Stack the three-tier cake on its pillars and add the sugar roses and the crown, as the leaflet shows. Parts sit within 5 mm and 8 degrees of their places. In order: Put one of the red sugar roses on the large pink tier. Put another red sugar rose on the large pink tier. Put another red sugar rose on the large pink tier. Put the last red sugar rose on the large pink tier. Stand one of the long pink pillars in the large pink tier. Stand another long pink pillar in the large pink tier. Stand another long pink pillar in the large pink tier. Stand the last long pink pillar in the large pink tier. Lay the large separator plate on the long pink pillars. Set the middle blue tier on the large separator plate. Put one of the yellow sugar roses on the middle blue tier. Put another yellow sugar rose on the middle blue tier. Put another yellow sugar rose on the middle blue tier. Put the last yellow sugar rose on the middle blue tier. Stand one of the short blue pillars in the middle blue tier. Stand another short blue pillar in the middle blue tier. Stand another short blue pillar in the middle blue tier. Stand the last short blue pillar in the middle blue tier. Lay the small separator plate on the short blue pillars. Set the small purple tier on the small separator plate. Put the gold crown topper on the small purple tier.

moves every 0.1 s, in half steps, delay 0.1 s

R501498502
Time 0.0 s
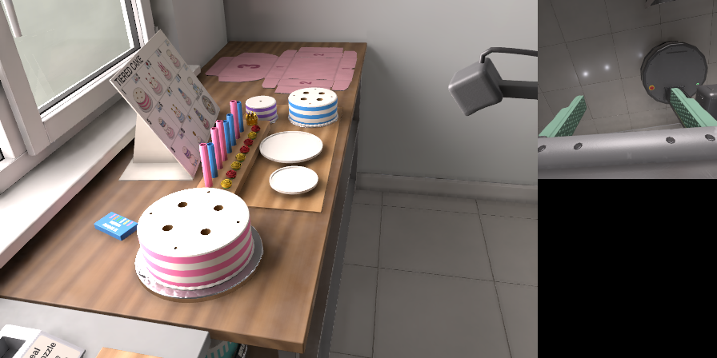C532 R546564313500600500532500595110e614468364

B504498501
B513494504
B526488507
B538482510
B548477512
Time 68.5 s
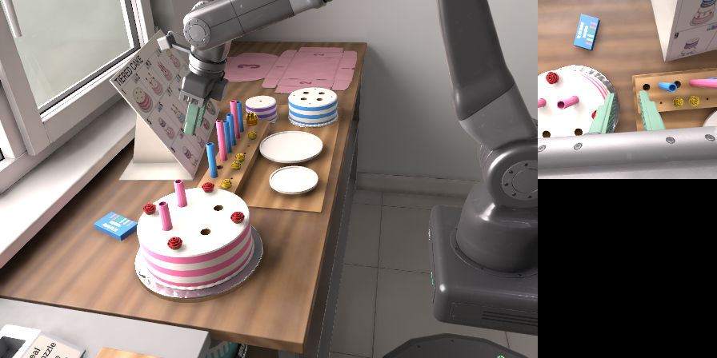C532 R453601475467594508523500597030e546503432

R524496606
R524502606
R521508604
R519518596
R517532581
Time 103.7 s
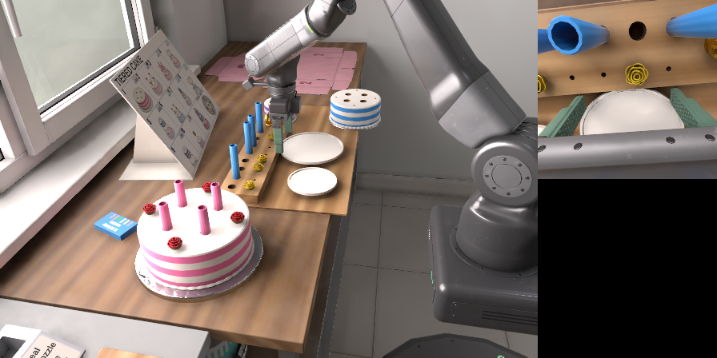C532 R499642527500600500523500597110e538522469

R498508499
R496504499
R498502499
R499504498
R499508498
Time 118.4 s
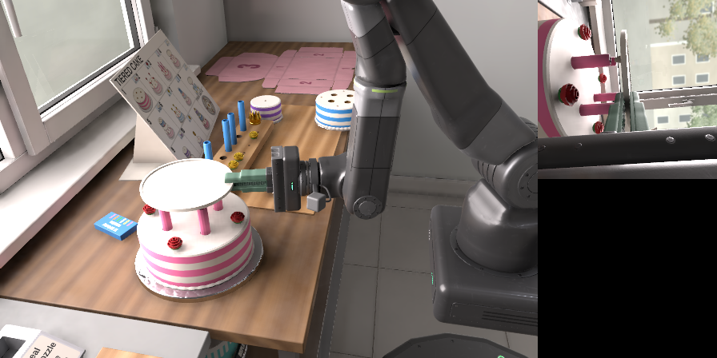C532 R471609429400500501500400500006e522519411

R502512499
R502512499
R502510499
hold
R502500501
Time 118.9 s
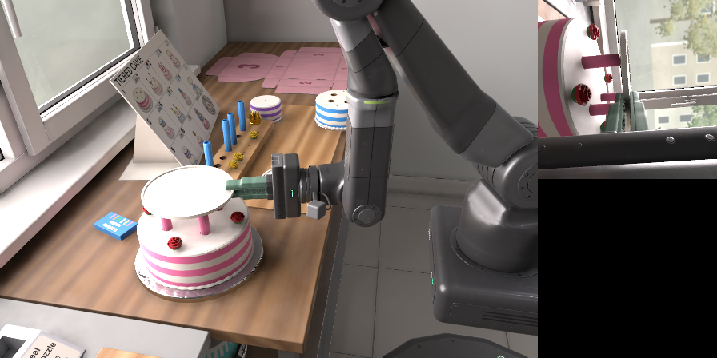C532 R471613428400500501500400500006e518522411

hold
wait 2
R502500499500500500510
hold
R502498499
hold
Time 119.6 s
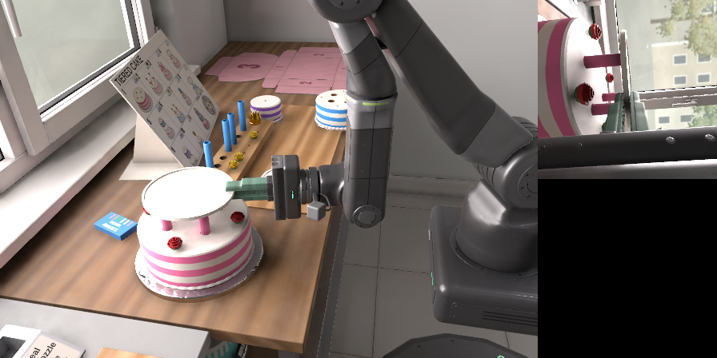C532 R471613428400500501500400500015e518522411

hold
hold
R523498500
R545498504
R559502518
R559506533500502500500
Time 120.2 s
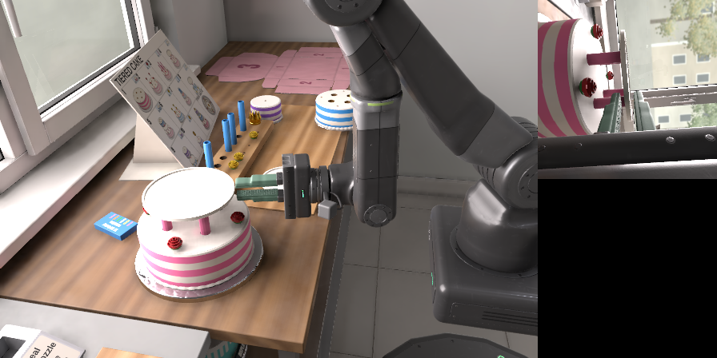C532 R479613430400500500500400500016e516525412

R539504526
R515500510
hold
hold
R500498500
hold
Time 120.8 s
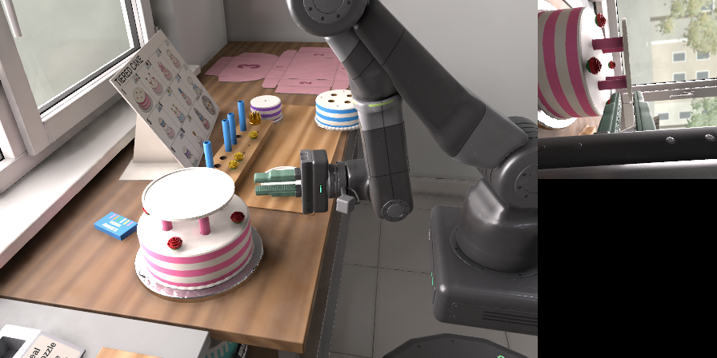C532 R484614433400500501500400500016e513527415

R509500508500500500540
R524504524500500500540
R537508550500502500540
R546512574501504502540
R551516592501504502540
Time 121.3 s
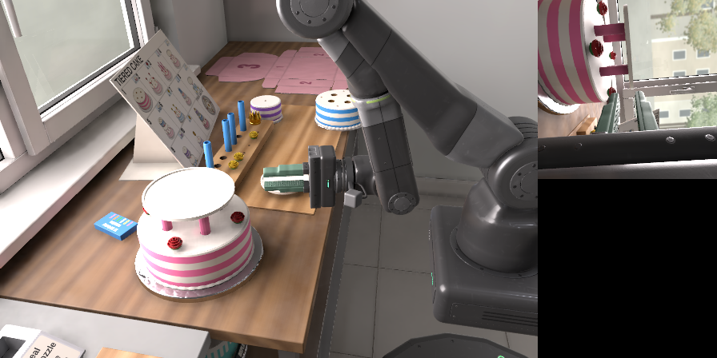C532 R490615443400500503500400500041e510533431

R553518597500502500540
R555518597498502501530
R558518594500504500500
R558516594500504500500
R559516591500504500500
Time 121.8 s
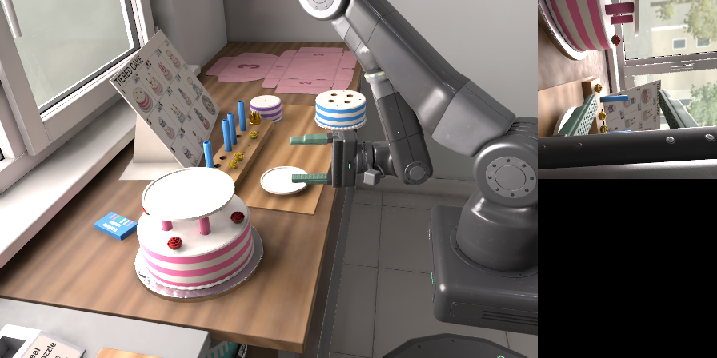C532 R503620466400500506500400500086e524537472

R561518591500504500500
R561518591500504500500
R561518591500504500500
R561518589500506500500
R561518589500506500500
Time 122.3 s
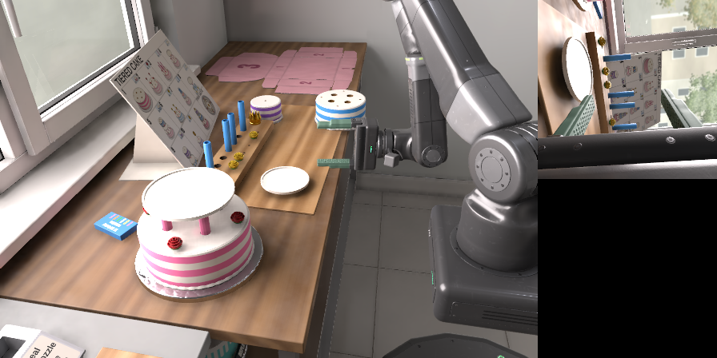C532 R519625492401500510500400500086e561537501

R563518588500506500500
R564518588
R562518586501504498500
R562518586501506498500
R564516586500506500500
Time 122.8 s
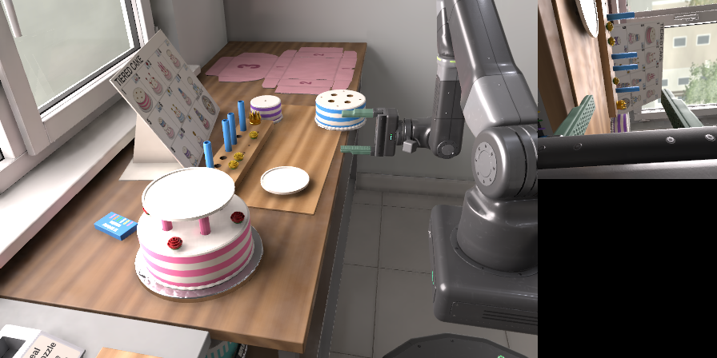C532 R538631518401500515500400500086e593541509

R566518585500506500500
R564518586500506500500
R564518586500506500500
R565518583
R565516583500504500500
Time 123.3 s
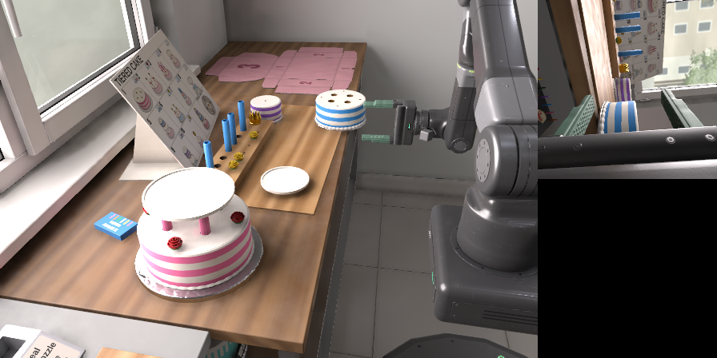C532 R554635540402500519500400500086e607546511

R566516585500506500500
R560516581
R551514571500504500500
R528510554
R496506537
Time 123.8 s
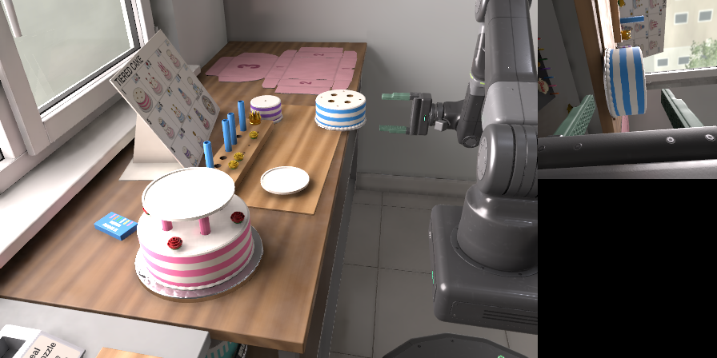C532 R570640561402500522500400500086e618556514

R480502518
hold
R498498501502502499500
hold
R498500499
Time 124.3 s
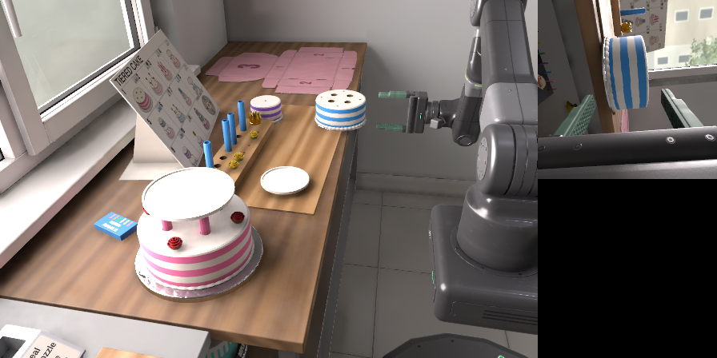C532 R568640565403500523500400500086e617558516

R489500499
R474498503
R462498507
R460498507
R464500506
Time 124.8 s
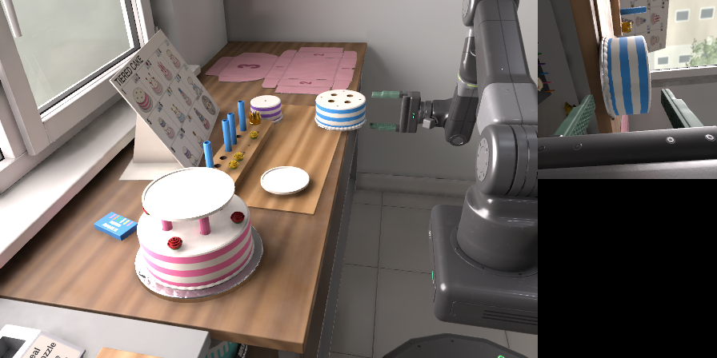C532 R561640566403500523500400500086e611558517

R466500505
R470498504
R472498504
R480498504
hold
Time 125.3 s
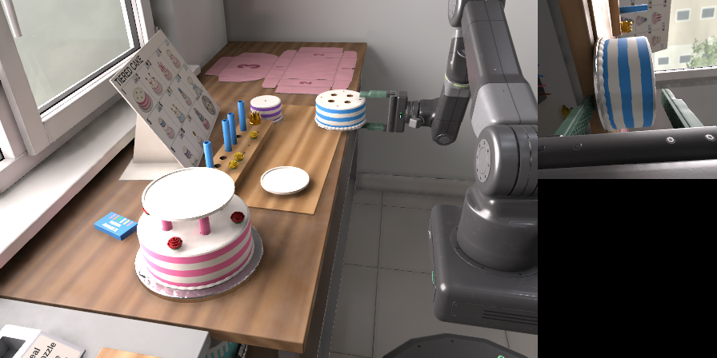C532 R553640568403500523500400500086e605558518

hold
R499498498
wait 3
R499500496
hold
hold
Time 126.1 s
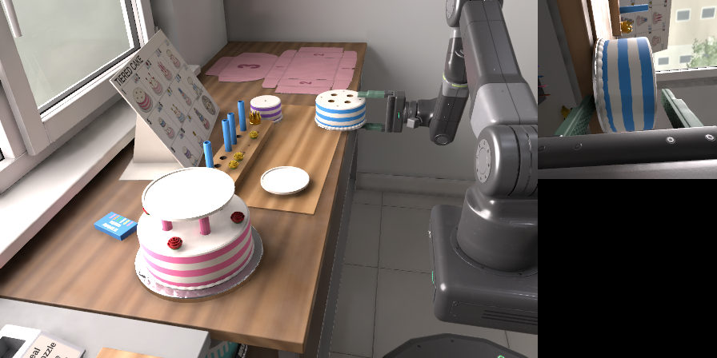C532 R553640568403500523500400500086e604558518

hold
R499498498500500500497
R499498498500500500497
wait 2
R500498500500500500497
hold
R499500498500500500497
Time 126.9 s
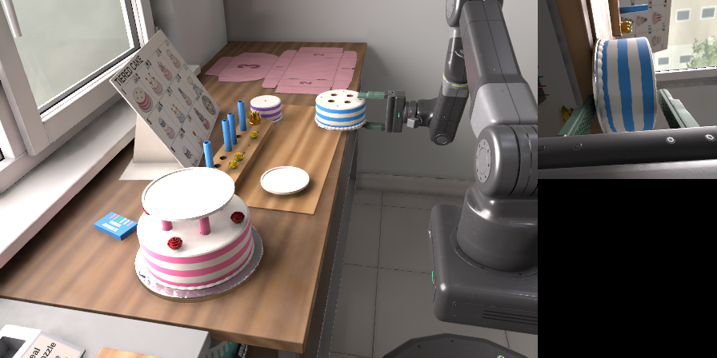C532 R553640568403500523500400500080e604558518

hold
R499498498500500500497
hold
R499498498500500500497
hold
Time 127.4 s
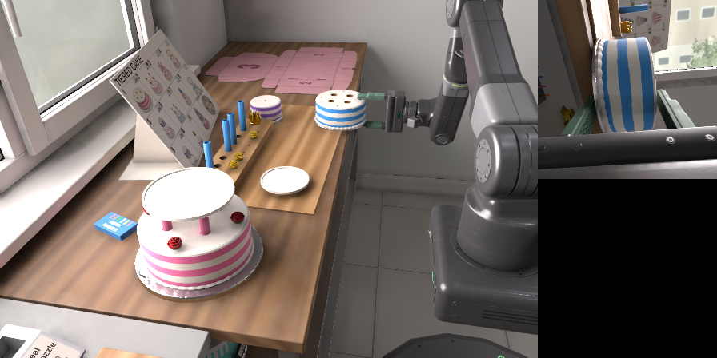C532 R553640568403500523500400500071e604558518

R499500498500500500497
hold
R499500498500500500497
hold
R498498499500500500497
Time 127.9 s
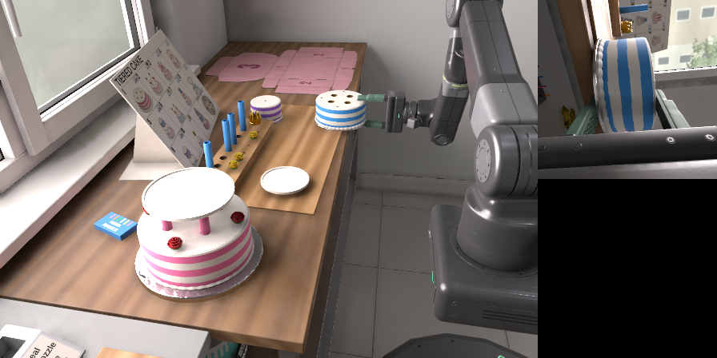C532 R553640568403500523500400500066e605558518

hold
R499496498500500500497
hold
R500496500500500500497
R500496500500500500497
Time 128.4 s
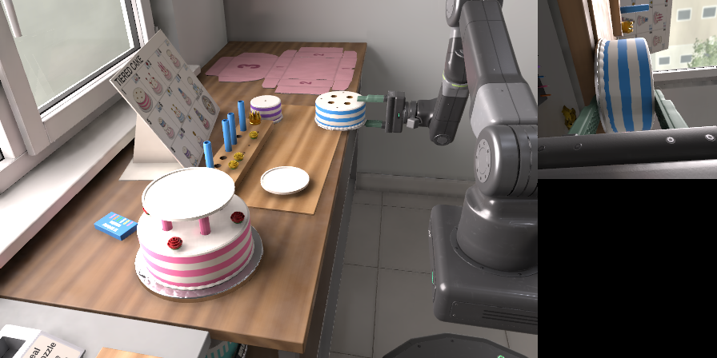C532 R553641568403500523500400500063e604558518

R499496498501500502497
R499490498501500502497
R499476498501500502497
R496458495501500502497
R492446486
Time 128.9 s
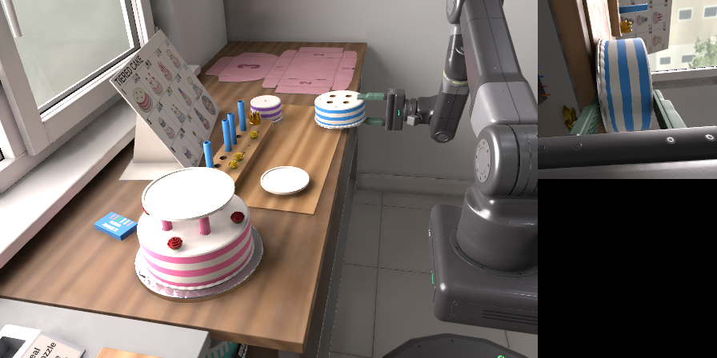C532 R553637567403502523498400501061e604554516

R482442468503500503497
R472444444501500504497
R460448426502498506500
R454454419
R454462418501498504497
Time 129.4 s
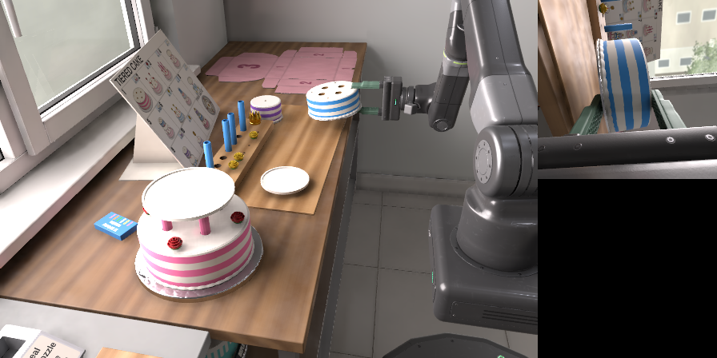C532 R546625555403502523498400500061e600541509

R453466416
R453466414
R453468414502498506500
R455472413501496504497
R457480421501498502497
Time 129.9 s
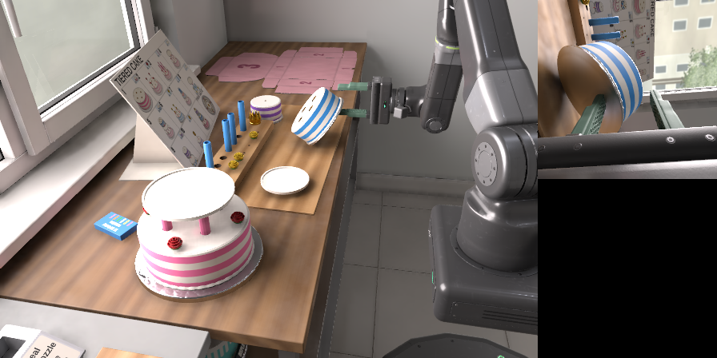C532 R532616530402501522499400500056e586527498

R474488453501498502497
R492496486500498500497
R502500499500500500497
R501498498500500500497
R499498498500500500497
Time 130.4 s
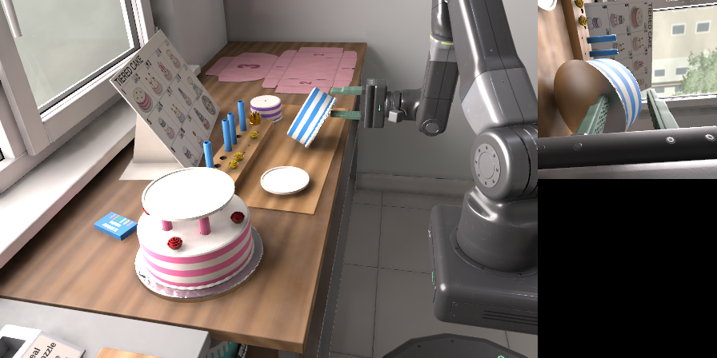C532 R529614524402500522500400500049e583525496

R500498500500500500497
R499500498500500500497
R499498498500500500497
R499498498500500500497
R499498498500500500497
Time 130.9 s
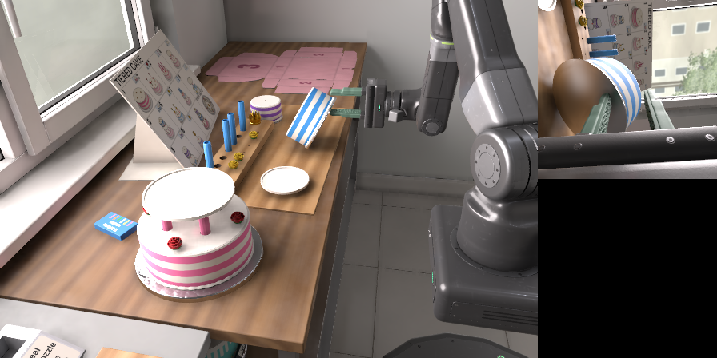C532 R529614524402500522500400500041e583525496

R499500498500500500497
R499500498500500500497
R499500498500500500497
R499498498500500500497
R501498498500500500497
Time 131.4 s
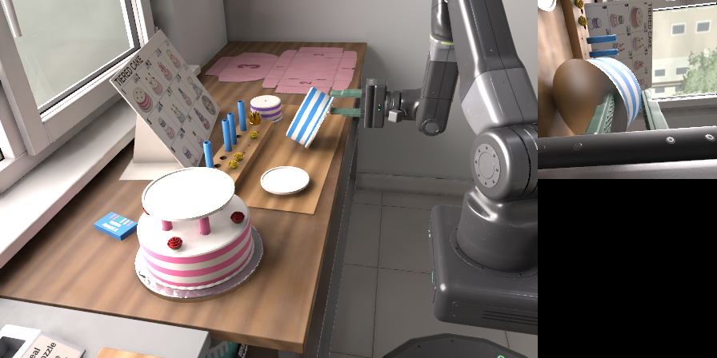C532 R529614524402500522500400500034e583525496

R501498498502500499497
R499500498502500499497
R499500498500500500497
R499498498500500500497
R500498500500500500497
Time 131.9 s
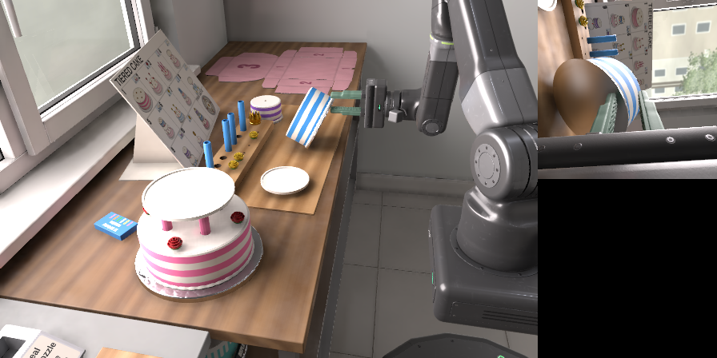C532 R529614524402500522500400500026e583525496

R499498498500500500497
R499500498500500500497
R499500498500500500497
R499500498500500500497
R501498498500500500497
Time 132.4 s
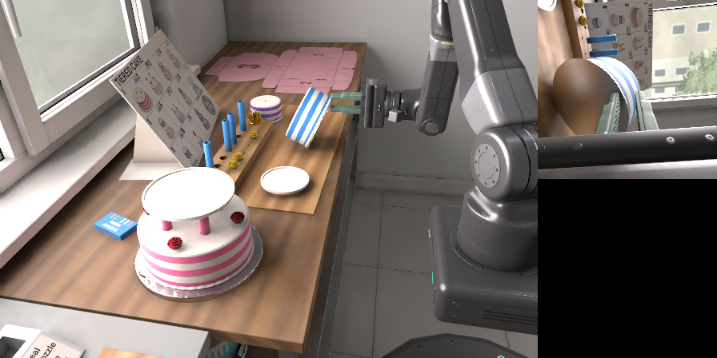C532 R529614524402500522500400500019e583525496

R501498498500500500497
R499498498500500500497
R499500498500500500497
R499500498500500500497
R499498498500500500497
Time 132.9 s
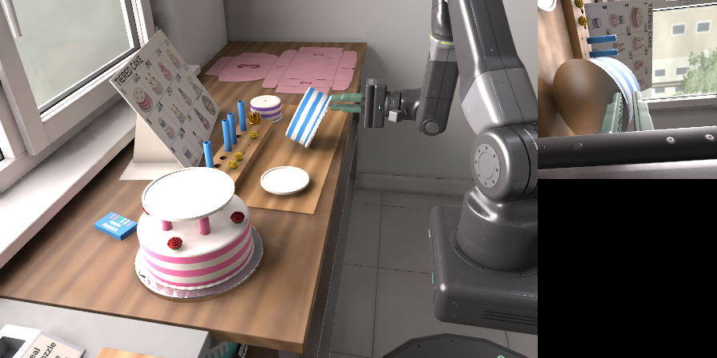C532 R529614524402500522500400500011e583525496

R499498498500500500497
hold
R499500498500500500497
hold
hold
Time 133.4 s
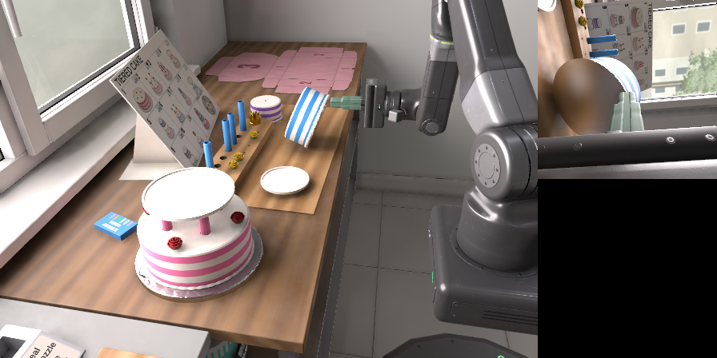C532 R529614524402500522500400501000e583525496

hold
hold
hold
hold
hold
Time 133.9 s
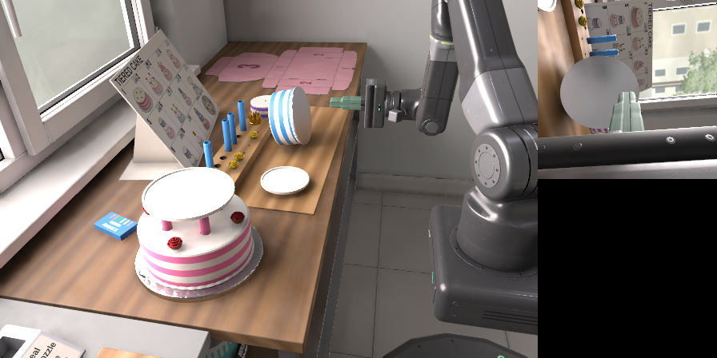C532 R529614524402500522500400501000e582525496

hold
hold
hold
hold
hold
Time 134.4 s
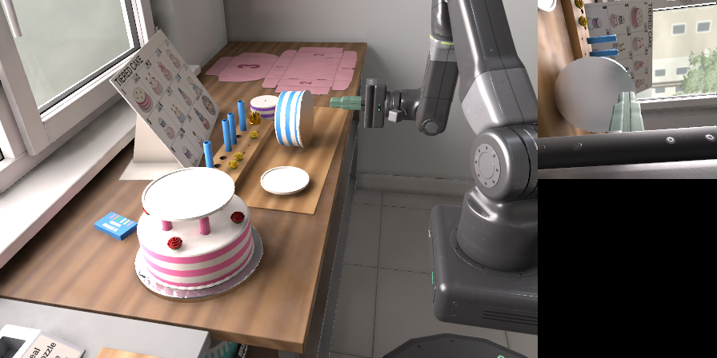C532 R529614524402500522500400501000e582525496

R504492499496504495540
R506486500493508490540
R504478501487514483540
R501474504481518478540
R498472507477520477540
R496474509476524480540
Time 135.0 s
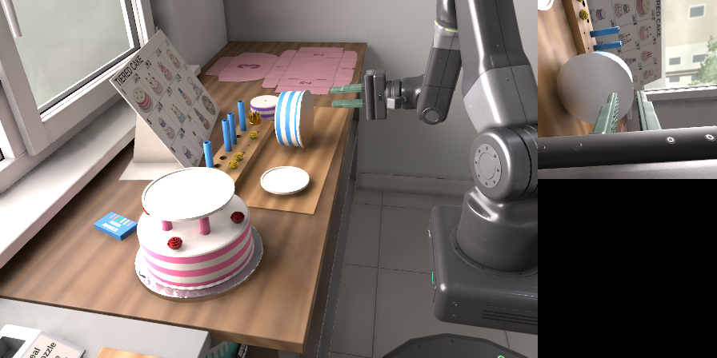C532 R530610525406517531487402513045e582511480

R495476512476526482533
R495478512477526486500
R493480512476526488500
R493482512476528490500
R493482510477528492500
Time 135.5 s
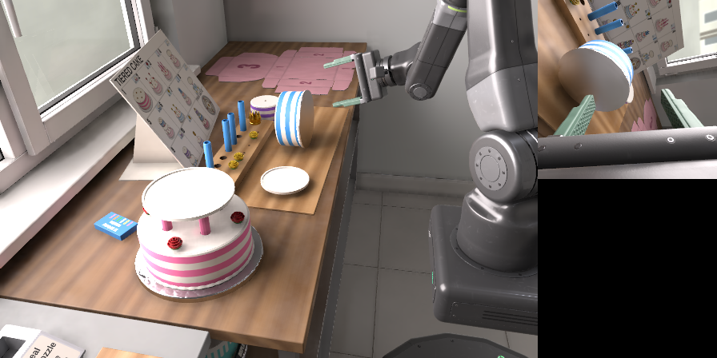C532 R528604528418536544480409536085e579502463

R493484510476528494500
R493486512477530498500
R493488510477530500500
R493488510477530500500
R491488511477530500500
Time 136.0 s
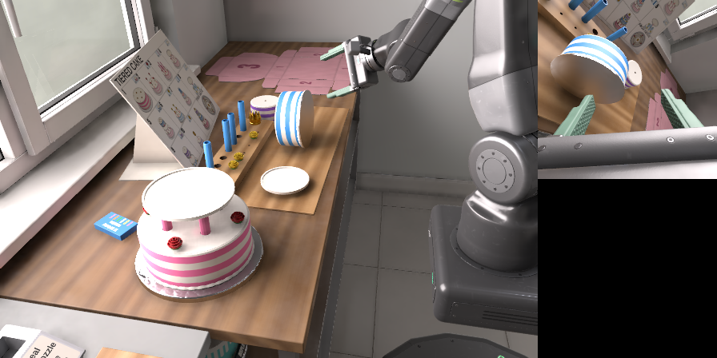C532 R526601532433550555490421560085e578497449

R491490511476530503500
R493492510476530505500
R494492510478530504500
R492492509478530504500
R492492509478530504500
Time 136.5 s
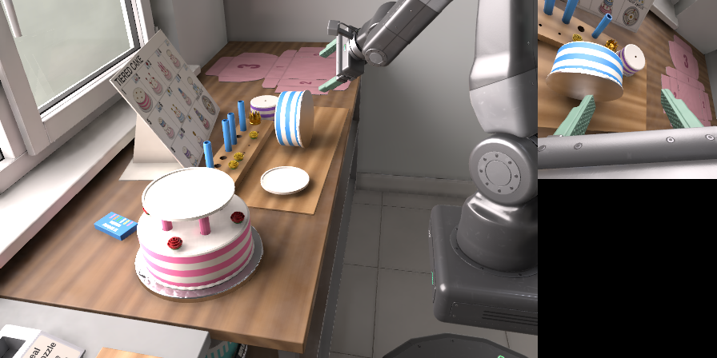C532 R524598535448561559511436576085e577495443

R493494510478530504500
R492494509479530506500
R491496507479530506500
R493496506479530506500
R492496509479530506500
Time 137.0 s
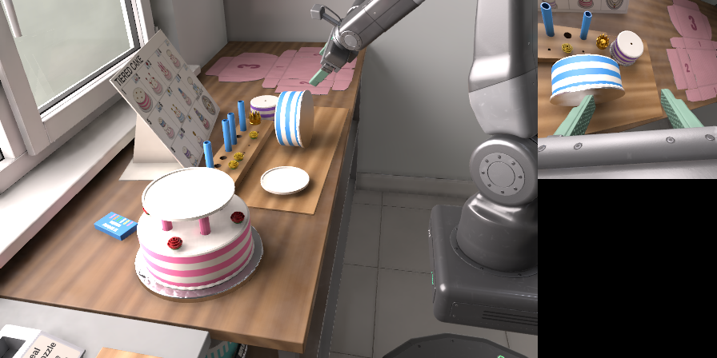C532 R522597538462572558539455580085e575495441

R492496509479530506500
R491498507479530506500
R491498505479532506500
R491498507479532506500
R493498506479530506500
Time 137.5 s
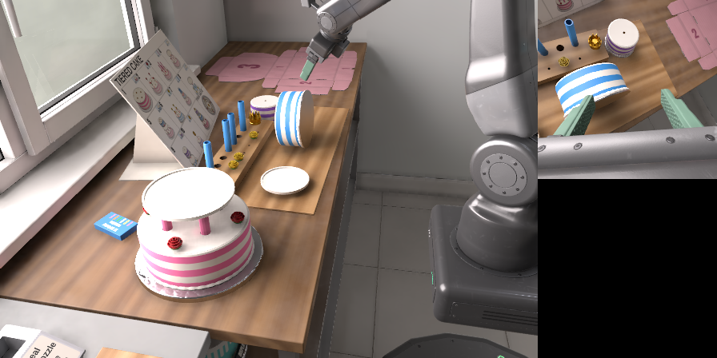C532 R520596540473580553562472574085e572496443

R493500504479530506500
R491500505479530506500
R489500505479530506500
R491500505479530506500
R491502505478530504500
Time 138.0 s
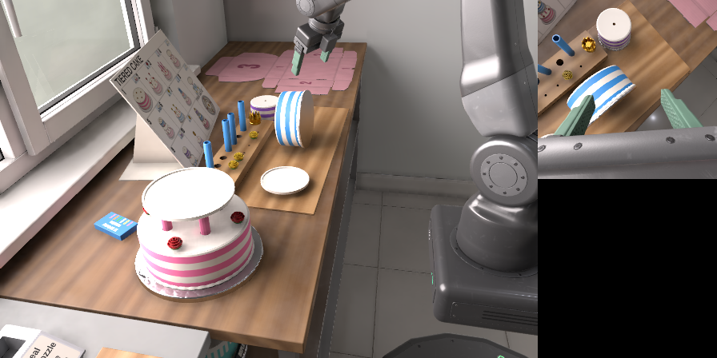C532 R517597542482589542582490557085e568499448

R491502505478530504500
R491504505478532504500
R490502503478530502500
R488504503478530502500
R488506503476530503500
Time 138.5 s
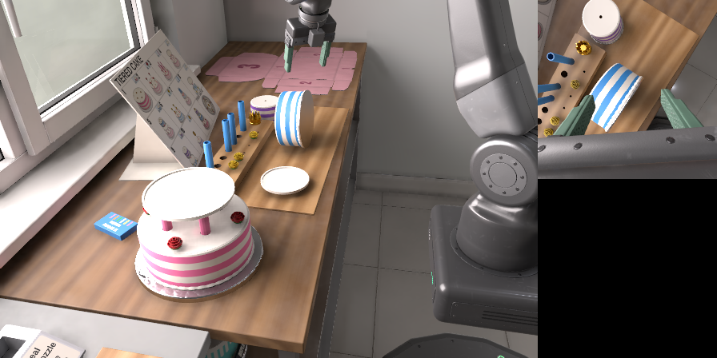C532 R514598544489596525596503529085e561503456

R488506503475530501500
R488508503475528501500
R490510501477528500500
R489510499477528498500
R489512499474528497500
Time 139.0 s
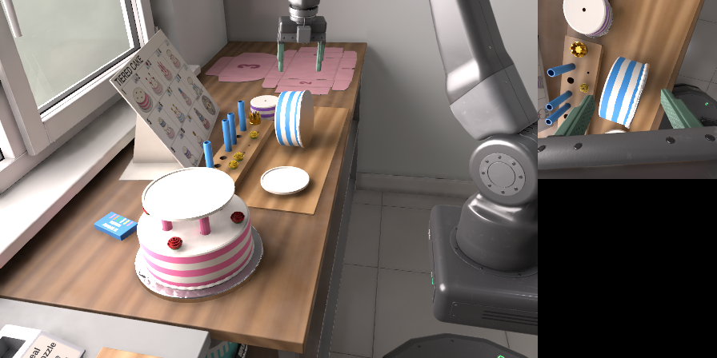C532 R511600545493599507600507503085e556509464

R489516499472526497500
R491516496474526495500
R493518491473524493500
R495520491473522493500
R498518492477518494500
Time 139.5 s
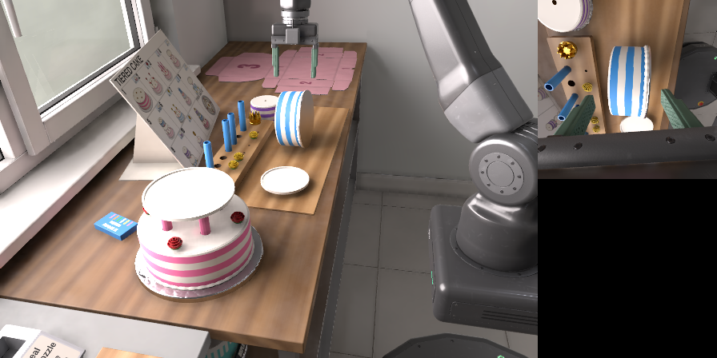C532 R508605544496599484597500477085e550518475

R500512492484512494500
R502504493491506498500
hold
hold
hold
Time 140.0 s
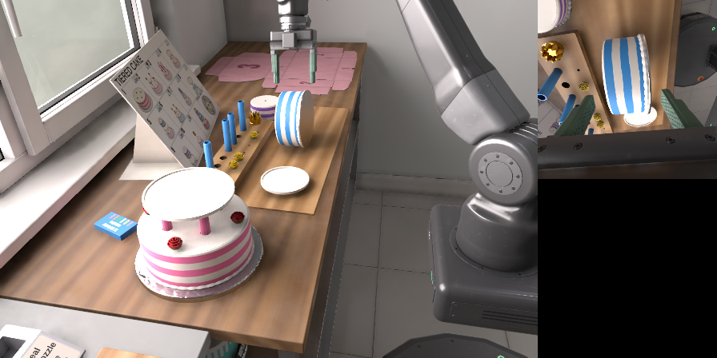C532 R508608543497596471595493468085e548523480

R501514496499500502500
R502528491495498504500
R503540489
R500542485499500502500
R499542482501500502500
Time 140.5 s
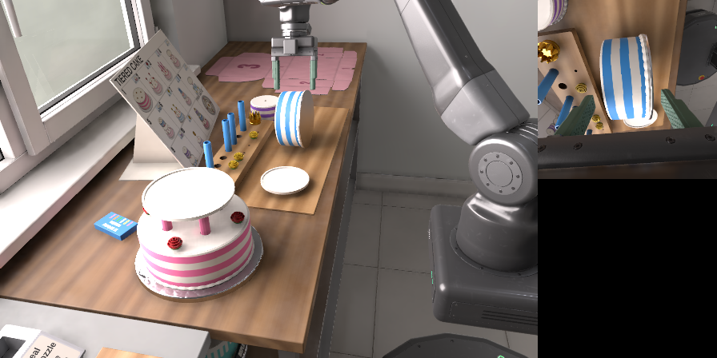C532 R508613542496595469595494469085e548525482

R499540484
R500534485
R499524490
R500510494
hold
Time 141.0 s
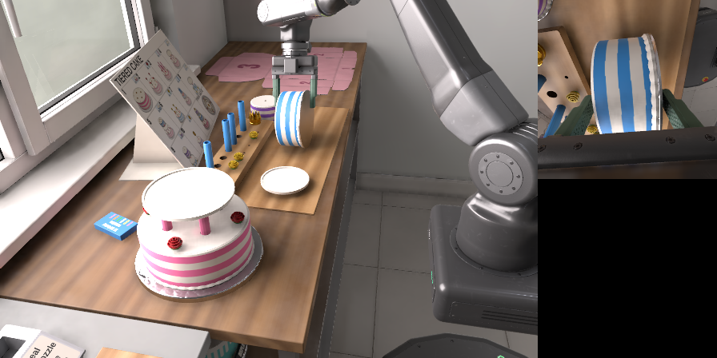C532 R507624539495595469595495469085e546526482

R501498498
hold
R501498498500500500497
R501498498500500500497
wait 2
R502498499500500500497
R502498499500500500497
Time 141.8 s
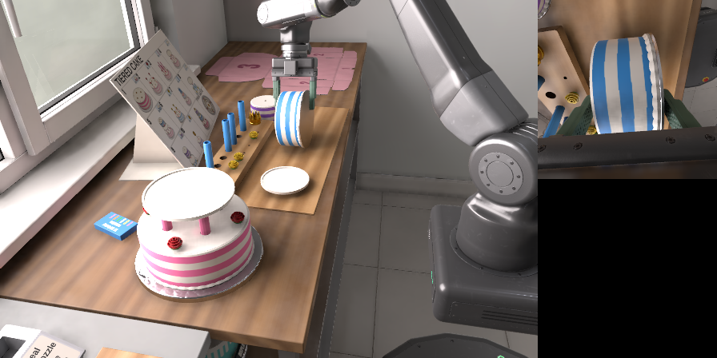C532 R507624539496595469595494469082e546526482

hold
R501498498500500500497
hold
R501498498500500500497
hold
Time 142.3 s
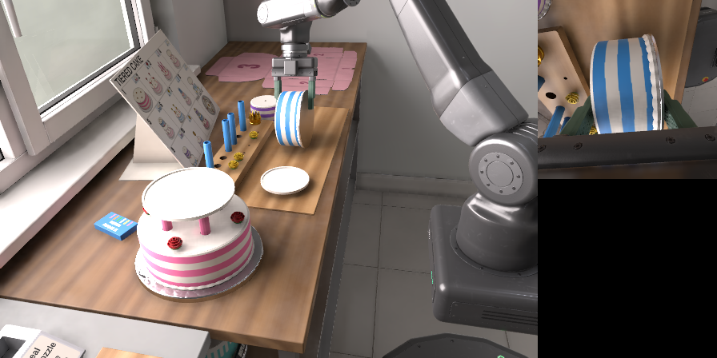C532 R507624539496595469595494469076e546526482

R501498498500500500497
hold
R501498498500500500497
hold
R499498498501500502497
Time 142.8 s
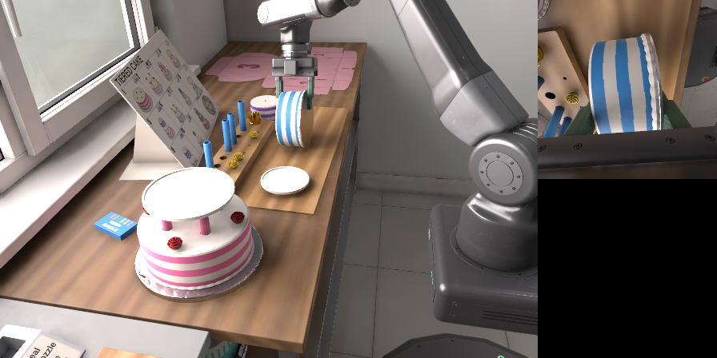C532 R507624539496595469595494469068e546526482

hold
R499498498502500499497
R499498498502500499497
R499498498501500502497
R501498498501500502497
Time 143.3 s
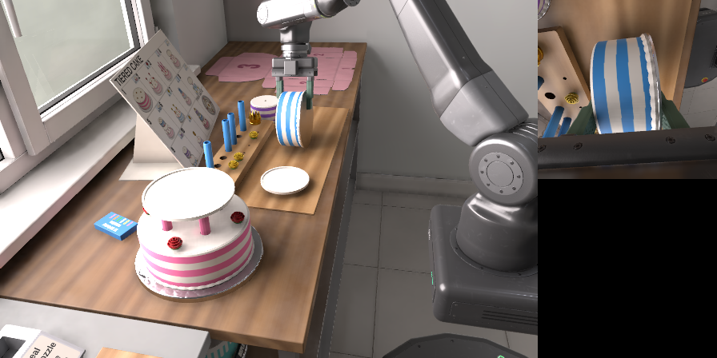C532 R507624539496595469595494469065e546526482

R501498498500500500497
R501498498500500500497
R501498498501500502497
R501498498501500502497
R501498498501500502497
